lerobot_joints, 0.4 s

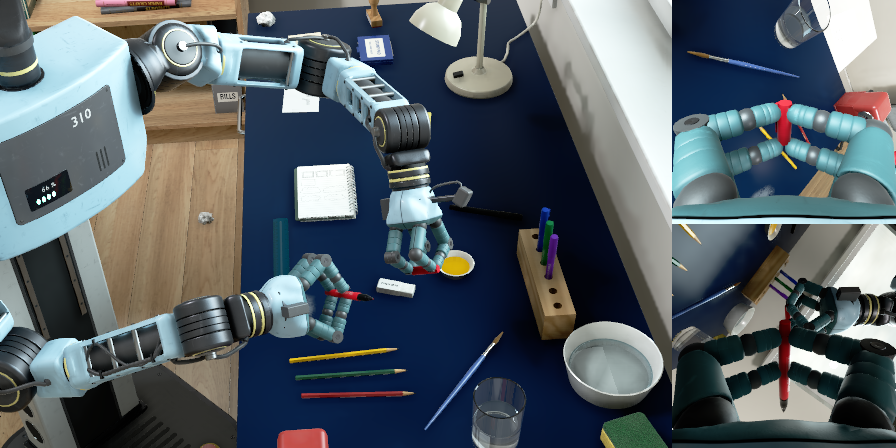R joints 25 -2 -33 94 57 -51 -75, 509 162 182, 31 92 -23, -48 37 80, 3, tips 19 -9 107, 19 11 108, -19 10 108, -19 -10 108. L joints 38 63 -33 105 -103 66 -46, 558 272 156, 49 -37 -79, 14 -86 49, 4, tips 19 10 107, 19 -10 108, -19 -9 107, -19 9 107. Torso joints 614. Camera 1162 -536 1150, -52 54 -66, 74 67 -4
{"right_j1.pos": 25.2, "right_j2.pos": -2.0, "right_j3.pos": -33.5, "right_j4.pos": 94.4, "right_j5.pos": 57.2, "right_j6.pos": -51.3, "right_j7.pos": -74.8, "right_grip.pos": 3, "right_thumb_x.pos": 18.6, "right_thumb_y.pos": -8.6, "right_thumb_z.pos": 106.9, "right_index_x.pos": 18.6, "right_index_y.pos": 10.5, "right_index_z.pos": 107.8, "right_middle_x.pos": -18.6, "right_middle_y.pos": 9.8, "right_middle_z.pos": 107.5, "right_ring_x.pos": -18.6, "right_ring_y.pos": -9.6, "right_ring_z.pos": 107.9, "left_j1.pos": 38.2, "left_j2.pos": 63.0, "left_j3.pos": -32.6, "left_j4.pos": 105.4, "left_j5.pos": -102.9, "left_j6.pos": 65.7, "left_j7.pos": -45.7, "left_grip.pos": 3, "left_thumb_x.pos": 18.6, "left_thumb_y.pos": 9.8, "left_thumb_z.pos": 106.6, "left_index_x.pos": 18.6, "left_index_y.pos": -10.1, "left_index_z.pos": 108.3, "left_middle_x.pos": -18.6, "left_middle_y.pos": -8.5, "left_middle_z.pos": 107.3, "left_ring_x.pos": -18.6, "left_ring_y.pos": 9.0, "left_ring_z.pos": 107.4, "t1.pos": 614.4}

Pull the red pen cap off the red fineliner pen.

{"right_j1.pos": 22.4, "right_j2.pos": -3.2, "right_j3.pos": -28.4, "right_j4.pos": 96.4, "right_j5.pos": 63.4, "right_j6.pos": -53.4, "right_j7.pos": -66.2, "right_grip.pos": 0, "right_thumb_x.pos": 18.6, "right_thumb_y.pos": 4.4, "right_thumb_z.pos": 96.9, "right_index_x.pos": 18.6, "right_index_y.pos": -9.3, "right_index_z.pos": 88.9, "right_middle_x.pos": -18.6, "right_middle_y.pos": -10.0, "right_middle_z.pos": 87.2, "right_ring_x.pos": -18.6, "right_ring_y.pos": 10.2, "right_ring_z.pos": 88.6, "left_j1.pos": 45.3, "left_j2.pos": 57.0, "left_j3.pos": -39.9, "left_j4.pos": 97.0, "left_j5.pos": -108.9, "left_j6.pos": 81.7, "left_j7.pos": -34.6, "left_grip.pos": 0, "left_thumb_x.pos": 18.6, "left_thumb_y.pos": -1.0, "left_thumb_z.pos": 98.7, "left_index_x.pos": 18.6, "left_index_y.pos": 9.9, "left_index_z.pos": 83.4, "left_middle_x.pos": -18.6, "left_middle_y.pos": 9.3, "left_middle_z.pos": 90.3, "left_ring_x.pos": -18.6, "left_ring_y.pos": -9.5, "left_ring_z.pos": 90.5, "t1.pos": 614.4}
